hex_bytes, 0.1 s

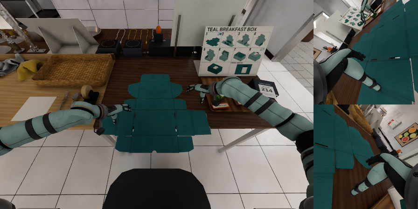R 213 508 410, -10 99 12, -72 -15 68, 81, tips 13 -10 103, 18 89 104, 3 90 105. L -175 517 288, 9 99 11, -71 14 -69, 81, tips 13 11 103, 18 -89 104, 3 -90 105. Base. Head 0 47. Camera 1350, 0 82 57, 100 0 0

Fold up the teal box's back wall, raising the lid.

7CA7A77EB81E8327310008008008008008008008008008008F089E7F87DD81A8CA000800800800800800800800800800800800800800800
